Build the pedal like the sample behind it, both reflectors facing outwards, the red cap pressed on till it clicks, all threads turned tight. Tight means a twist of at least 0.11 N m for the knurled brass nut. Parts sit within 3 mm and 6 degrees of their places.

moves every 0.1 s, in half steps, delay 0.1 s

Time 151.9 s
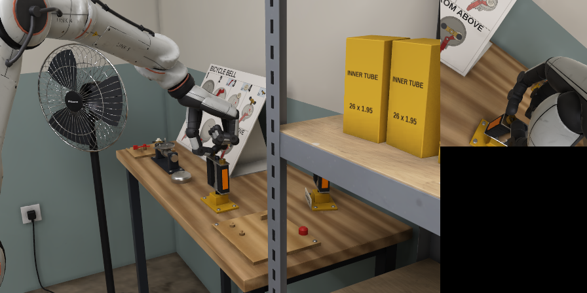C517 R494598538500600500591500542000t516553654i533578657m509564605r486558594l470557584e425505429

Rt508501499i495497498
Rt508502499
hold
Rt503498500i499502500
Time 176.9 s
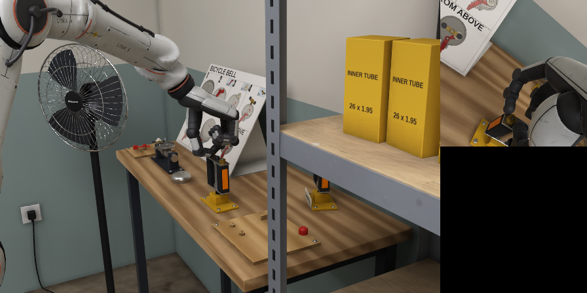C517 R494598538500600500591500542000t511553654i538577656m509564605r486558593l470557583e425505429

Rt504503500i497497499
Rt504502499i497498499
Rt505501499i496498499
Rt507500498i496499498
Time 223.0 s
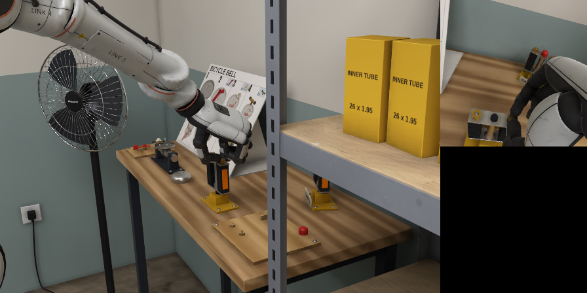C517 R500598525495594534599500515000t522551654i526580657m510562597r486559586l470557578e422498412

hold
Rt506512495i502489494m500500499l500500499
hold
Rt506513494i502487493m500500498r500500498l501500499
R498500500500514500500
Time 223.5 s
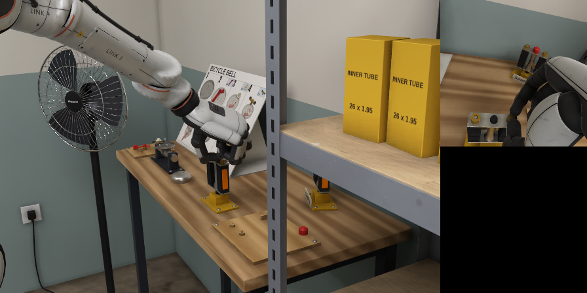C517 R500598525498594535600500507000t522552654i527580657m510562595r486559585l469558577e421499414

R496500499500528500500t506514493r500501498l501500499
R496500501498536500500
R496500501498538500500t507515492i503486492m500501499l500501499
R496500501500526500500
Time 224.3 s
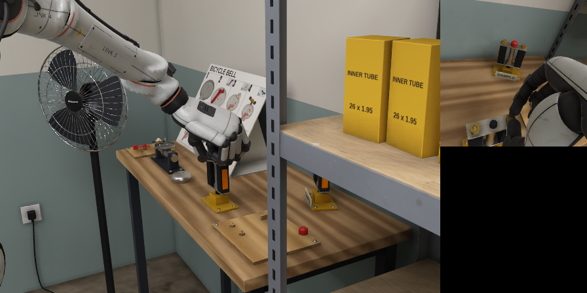C517 R499598525508594534598500479000t523552654i529580657m510564592r486560582l469559575e421500419

Ri500482489
Rt505519490i499481489m500500499
hold
Rt508520489i502481488m500500498r500501499l500500499
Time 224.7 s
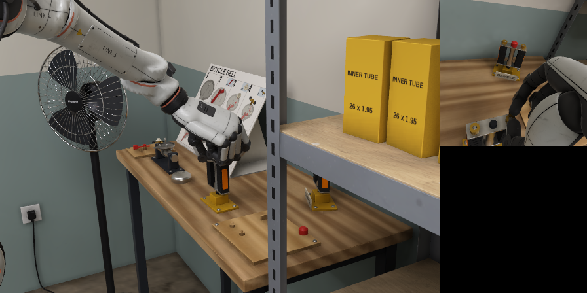C517 R499598525508594534598499479000t522552654i528580657m510564591r485560581l469559574e421500419

hold
R500498498500500500500
hold
hold
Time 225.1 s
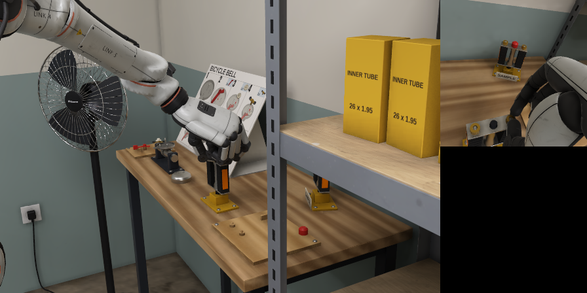C517 R500598525508594534598499480000t522552655i526579657m510564589r486561580l469559573e421500418

hold
R500498498500500500500
Rt510521488i504482489r500501499
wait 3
Rt505512494i502490494
Rt500501500i500499500
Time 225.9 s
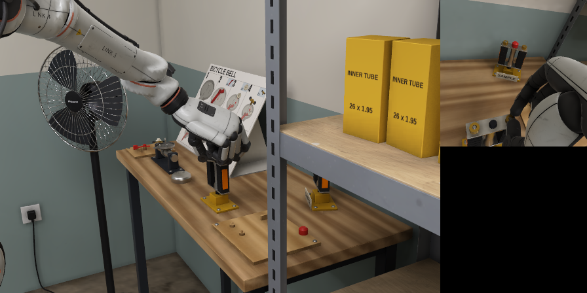C517 R500598525508594534598499480000t523552655i526579657m510564589r486561580l469559573e421500418

Rt500499500i500501500
Rt500498500i500502500
Rt500497500i499503500
Rt500496500i499505500m500500502r500499501l500499501
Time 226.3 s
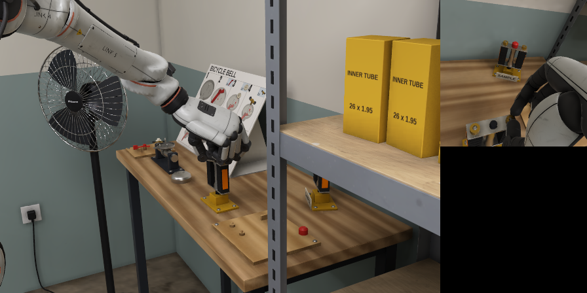C517 R500597525508594534598499480000t522550655i526581657m510564589r486561580l469559573e421500418

Rt501495500i499506500m500499508r500497504l500499502
Rt502497500m499499508r500495507l501497508
Rm499500509r500498509l502497506
Rm500500503r500499506l502497505
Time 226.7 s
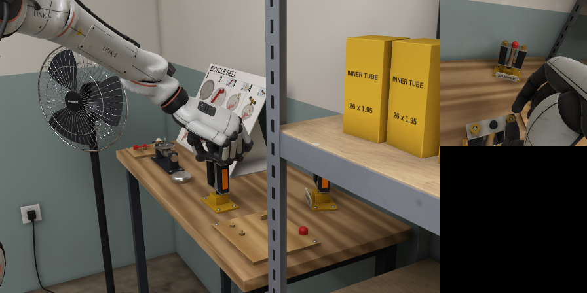C517 R500598525508594534598499480007t523546655i525587657m509562597r486557585l469556578e421500418

Rm500500503r500499504l501499503
Rm500500503r500500503
Rr500500503l501500502
Rm500500503r500500503l501500502
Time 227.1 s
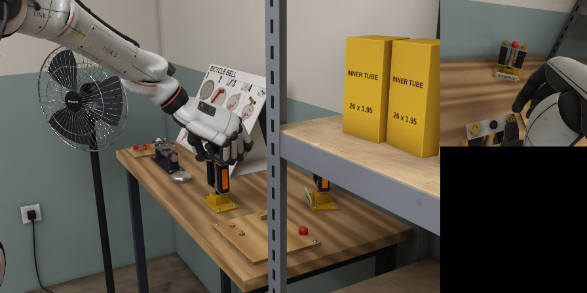C517 R500598525508594534598499480008t524546655i525588657m509562601r486557591l470555582e421500418

Rm500500503r500500502l500501502
R500500498500494500500
R500502500500480502500m500500502l500501501
R502502500500468502500
R502500499500462500500
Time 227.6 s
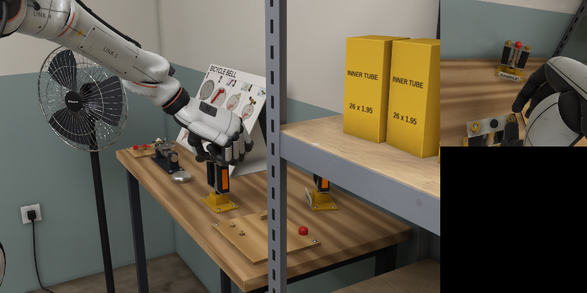C517 R500598525505594534599500486008t524546655i525588657m509562604r486557594l470555584e421500417

R503498497500462500500
R501496496502462500500
R502496499502462500500
R502496499502466500500
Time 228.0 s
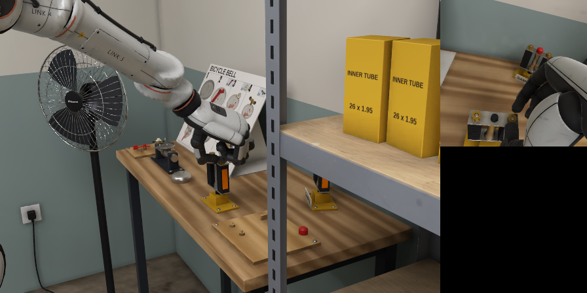C517 R499598525495594533599500515008t524546655i525588657m509562605r486557594l470556584e422498413

R502498499502468500500
R503498497500470500500
R503498497500472500500
R502496499502472500500
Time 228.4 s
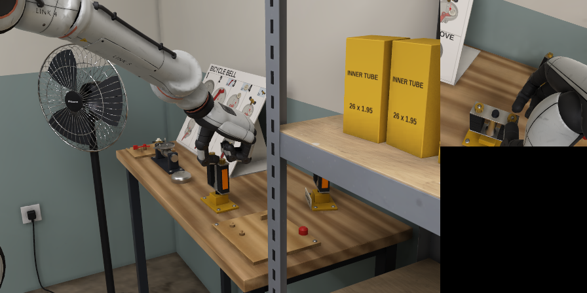C517 R500598525487594531592500539008t524546655i525588657m509562605r486557594l470556584e423498412

R502498500502470500500
R502498499502470500500
R500500498502470500500
R500498500502468500500
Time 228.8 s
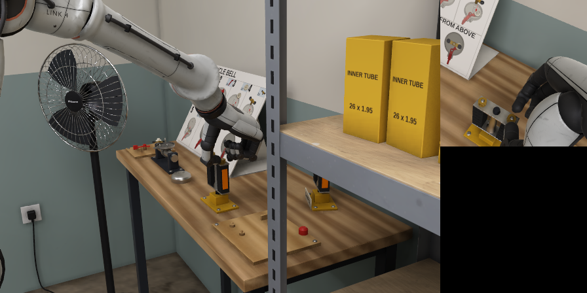C517 R500598526480594527581500559008t524546655i525588657m509562605r486557594l470556584e427499412

R502496500502476500500
hold
R499498498500498500500
Rt500501500i500498500
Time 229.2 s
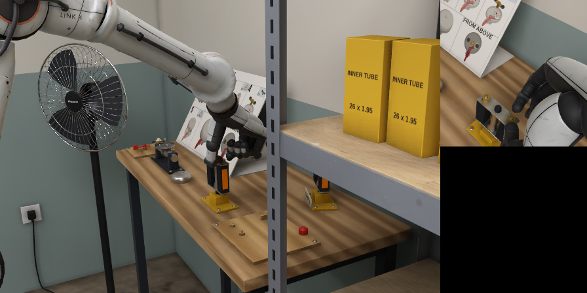C517 R500598526476594524570499571008t524546655i525588657m509562605r486557594l470556584e430500414

Rt501505500i501494500
hold
Rt500504500i501494500
Rt500499500i501494500
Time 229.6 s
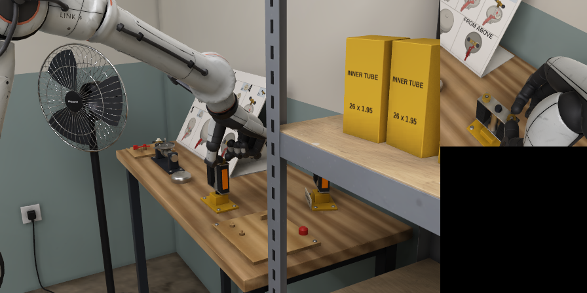C517 R500598526476594524570500571002t525549655i526583657m509562605r486557594l470556584e430500414

Ri500498499
Rt501507496i501492495m500500498r500501498l500500498
Rt502515492i503486490m500500495r500500496l501500496
Rt502519490i504482489r500500496l501501496
Rt502518491m500500495r500500496l501501496
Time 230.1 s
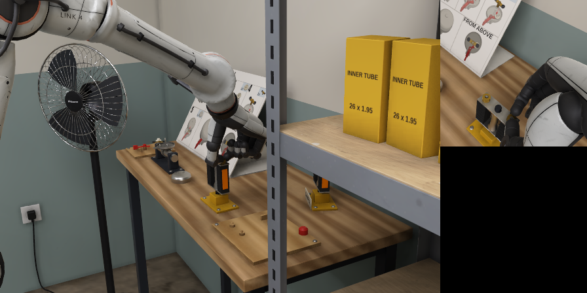C517 R500598526476594524570500571000t525551654i526580656m509562603r486557592l470556583e430500414

Rt502519491i504481489m500500496r500500496l501501496
Rm500500496r500501496
Rm500500496r500501496l500501497
Rm500500496r500501496l500501497
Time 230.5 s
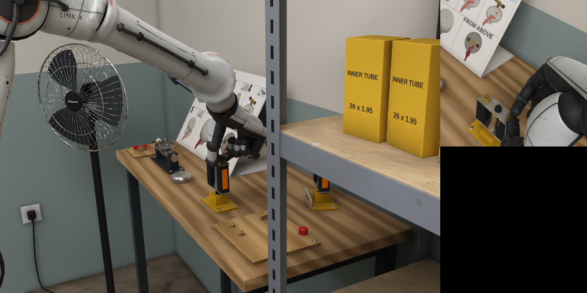C517 R500598526476594524570500571000t525551654i526580657m509562597r486557586l470557578e430500414

Rm500500496r499501496l500501497
Rm500500496r499501496l500501497
hold
Rm500502498r500502498l500501498
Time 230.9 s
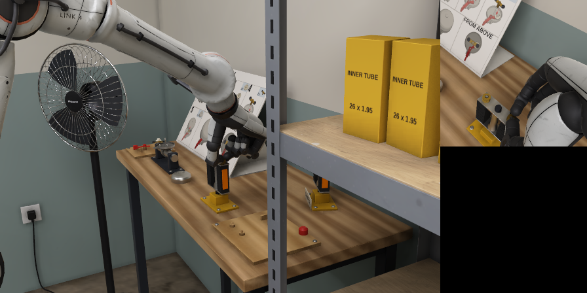C517 R500598526476594524570500571000t525551654i526580657m509562592r486558582l470558574e430500414

R499498498500508500500
R497498495500520500500
R497498495500528500500
R497498495500528500500
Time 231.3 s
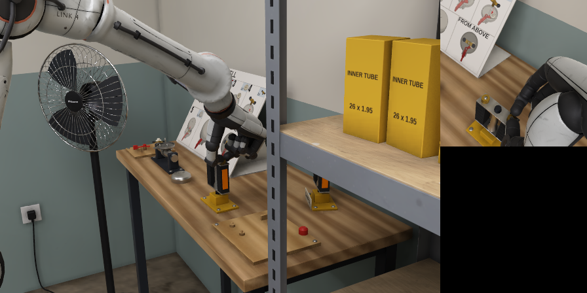C517 R500598526478594526575500566000t524551654i526580657m509564590r486560580l469559572e428500413

R497500495500528500500
R497500495500528500500
R497500495500528500500
R497500495500528500500
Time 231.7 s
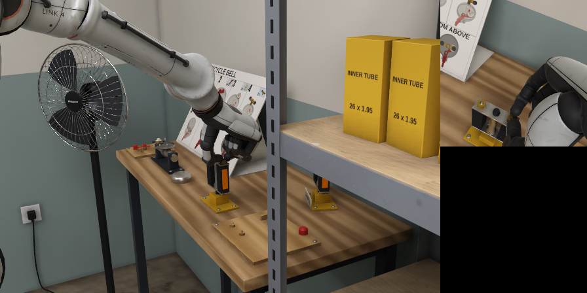C517 R500598526483594530587500549000t522552654i526580657m509564590r486560580l469559572e425499412

R497500497500520500500
R499500498
hold
hold
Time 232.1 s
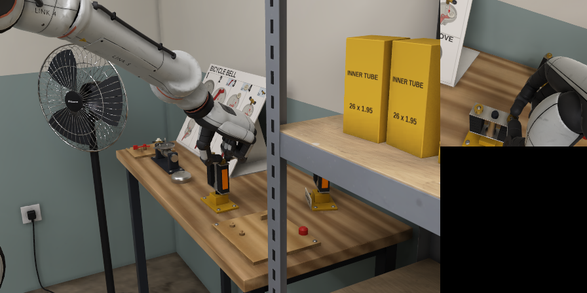C517 R500598526488594533593500536000t521552654i526580657m509564590r486560580l469559572e423498411

Rt505512494i503486492
Rt501503499i501497499
Rt500499500i500501500
Rt499498500i499502500
Rt500497500i499503500
R499498498t500497500
Rt501495500i499507500m500499504r500499502l500499502
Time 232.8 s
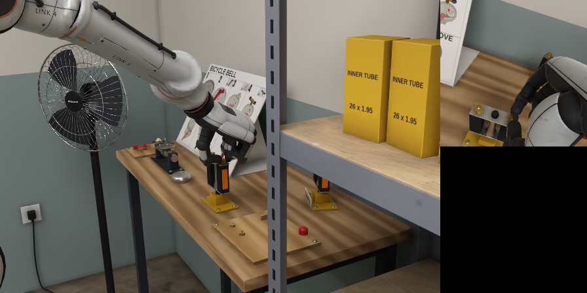C517 R500598526488594532593500536002t521550654i525582657m509564590r486560580l469559572e423498412

Rt502497500i500505499m500498509r500496505l501496504
Rm500497511r500498508l501497507
Rt502500501m499499510r500499506l501499505
Rm499500506r500500504l500500503
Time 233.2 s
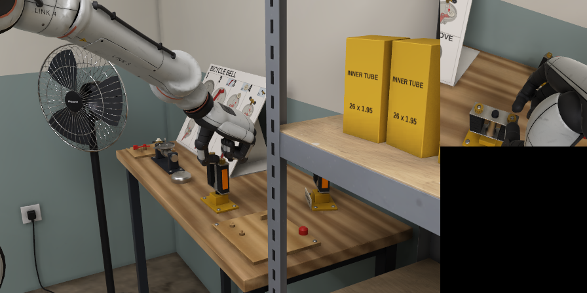C517 R500598526488594532593500536007t523546654i525588656m509562598r486557585l469556576e423498411

Rr500500503l500501504
Rm500501502r500500503
Rr500500503l501500502
Rr500500503l501500502
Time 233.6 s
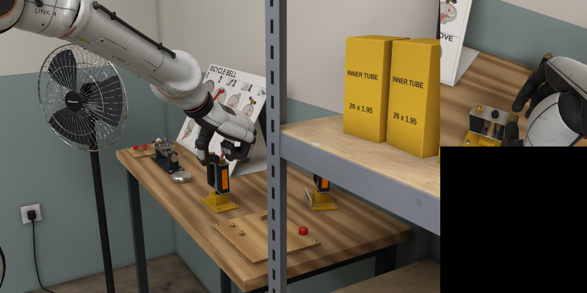C517 R500598526488594532593500536007t524546655i525588656m509562604r486557590l469557582e423498411

R500496498m500500501r500500503
R503492497499500498500l500499502
R506488491495500497500
R514488485489498493500
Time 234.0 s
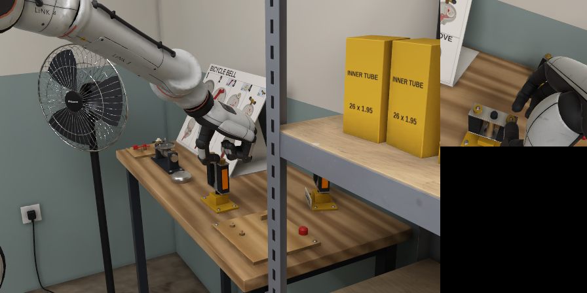C517 R500597525489595531593499536008t524546655i525588656m509562605r486557594l470556584e423498411

R522492478484496490500
R530500470477494486500
R535508465471494485500
R537514464471494483500
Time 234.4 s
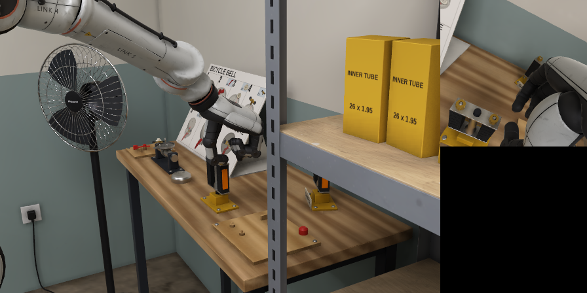C517 R506597519496598517592497539008t524546655i525588656m509562605r486557594l470555585e423498412

R537516464471494483500
R539516464471494483500
R539518464469492482500t500495500i499504500
R537520464469492482500t500493500i499506500
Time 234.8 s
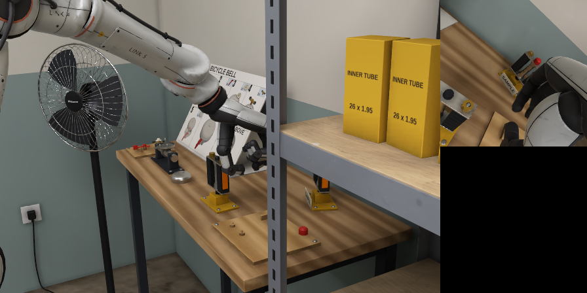C517 R515601510507600495589496545008t524546655i525588656m509562605r486557594l470555585e426500416

R535520463472494481500
R535522463472494481500
R535524463469492482500
R537524464469492482500
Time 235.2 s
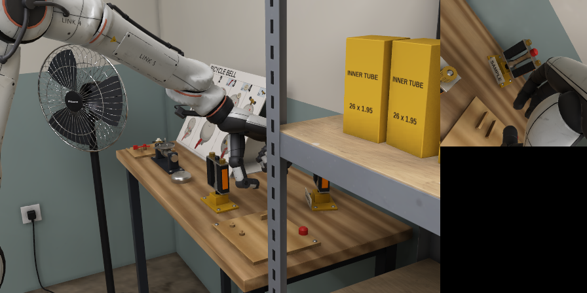C517 R524605501521594474586495550017t524539655i524594656m509562605r486557594l470555585e429502420

R535526463469494482500
R535528463470494481500
R535528465470492481500
R533530463469492482500
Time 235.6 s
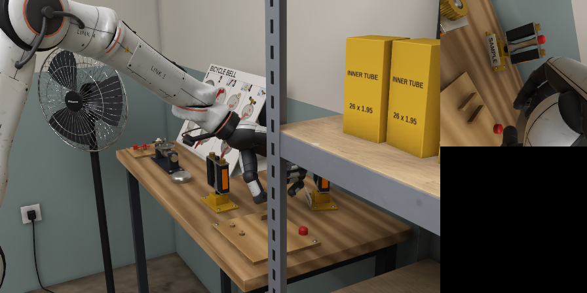C517 R533610493534583455583496556017t524539655i524594656m509562605r486557594l470555585e433505425

R533534465471494483500
R530534470473494483500
R522528476477494486500
R514522483484496490500
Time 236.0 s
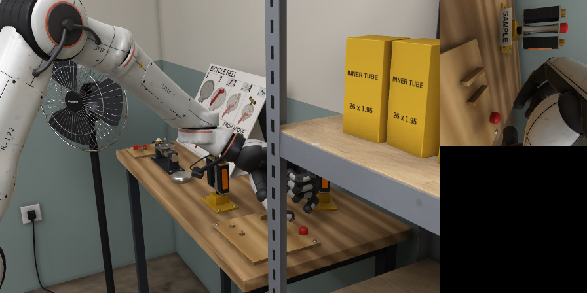C517 R541616485545567441580499560017t524539655i524594656m509562605r486557594l470555585e437510431

R507514489491496494500
R501506496
R499500498499500498500
hold
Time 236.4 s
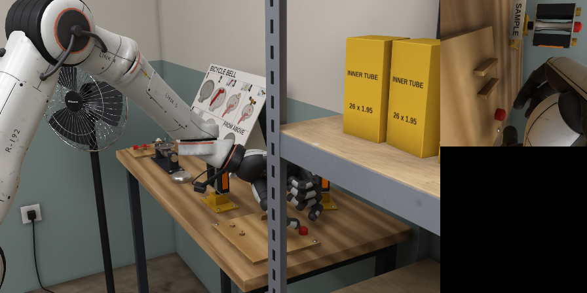C517 R543619483549562438578499562017t524539655i524594656m509562605r486557594l470555585e439512433

hold
R500502498
R500504498
R500510498
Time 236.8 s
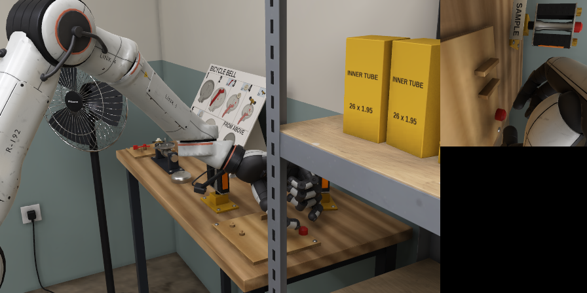C517 R543620483549561438579499562017t524539655i524594656m509562605r486557594l470555585e439513434

R500512498500500502500
R500514498
R500514498t500502500i500498500
R499512498
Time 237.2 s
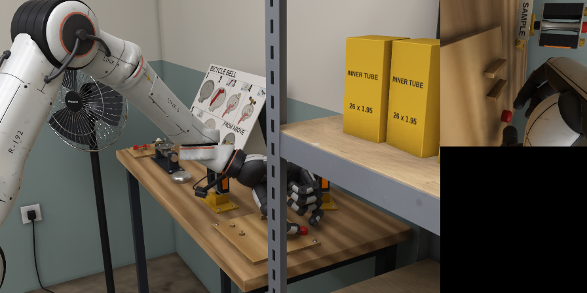C517 R543622483548561438579500562017t524539655i524594656m509562605r486557594l470555585e440514435

R499506498
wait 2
Rt500501500i500497500
Rt500504500i500495500
hold
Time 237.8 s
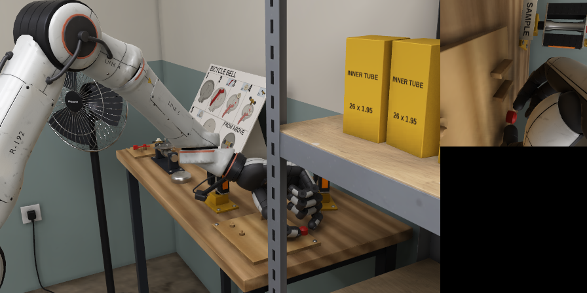C517 R543624483549562438579500562014t524541655i525592656m509562605r486557594l470555585e441514436

Rt501504500i501495500
Ri501495500
Rt501502500i501495500
Rt500503500i500495500
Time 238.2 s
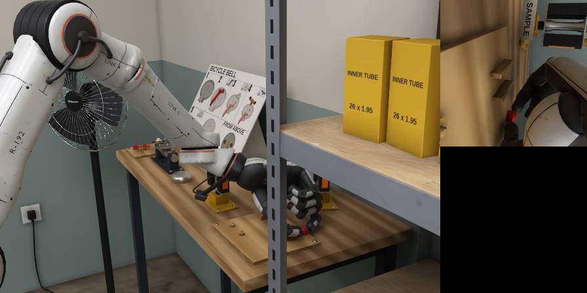C517 R543624483549562438579500562007t524545655i526586657m509562605r486557594l470555585e441514436

Rt500500499i500498500
Rt501501499i500498499m500500499r500500499
Rt501502498i500497498m500500496r500500496l501501496
Rt500501499i500499498m500500495
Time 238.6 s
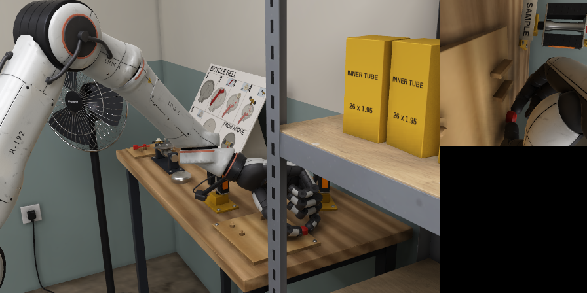C517 R543624483549562438579500562006t524546655i526584657m509562605r486557594l470555585e441514436

Rt500503499i500497499m500500495r500500496
Rm500500496r499501497l500501497
Ri500498500m500500497r499501497
hold
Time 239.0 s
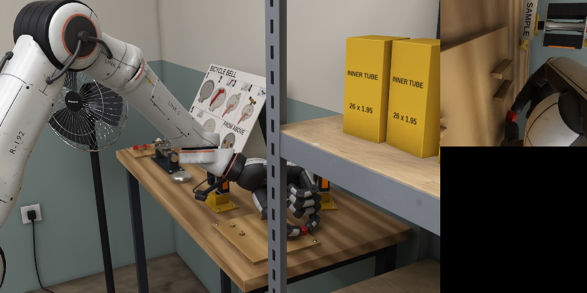C517 R543624483549562438579500562005t524546654i525583656m509562599r486557589l470557580e441514436

R500496500
R498488501
R493476504500498500500
R484456515500496500500
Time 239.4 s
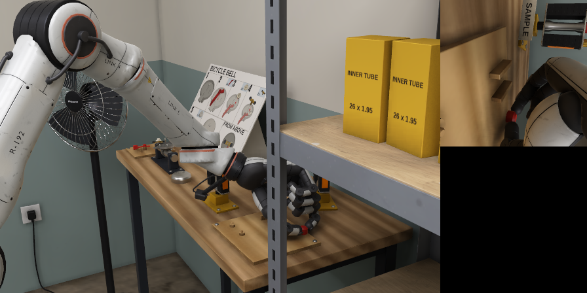C517 R543622484549561438579500562005t524546654i525583657m509562597r486558587l469557579e440513435

R473440527502494500500
R459432542502492500500
R449432552500492502500
R443434559500492502500
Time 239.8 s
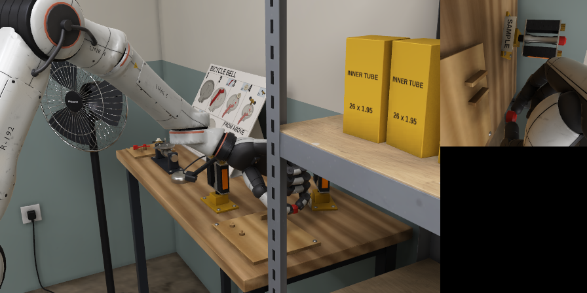C517 R537612490552562441576500565005t524546654i525583657m509562597r486558587l469557579e435509432

R443440559500492502500i501497498m500500498r500501498l501500499
R440444562500490502500t501503499i501496498m500501497l500500498
R437444565500490500500t501504499m500501497r500501497l500501497
R435450565500492500500m500501497r500501497l500501497
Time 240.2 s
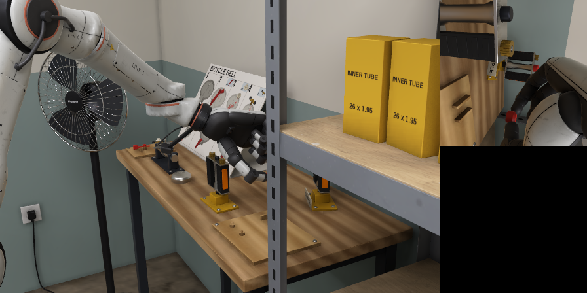C517 R525598504555562444571501571005t524546654i526583656m509562596r486558586l470557578e428507431

R435454567500492502500t500505499m500501496r500501497l501501497
R435466567500490502500r500501497l500501497
R435478567500490502500m500501497r500501497
R441498558500492502500m500500499r499502498
